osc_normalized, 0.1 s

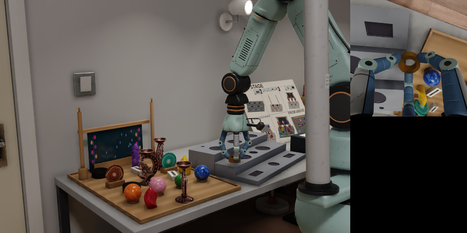R 356 70 93, 0 1 -100, 16 99 1, 33, tips 0 -24 147, 22 12 146, -22 13 146. Base. Camera -583 952 469, 81 -55 -18, -56 -83 -2

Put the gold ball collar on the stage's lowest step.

[0.002, -0.090, 0.010, -0.004, 0.005, -0.122, 0.74, 0.000, 0.000, 0.000, 0.000, 0.000, 0.000, 0.000, 0.000, 0.000, 0.000, 0.000, 0.000]
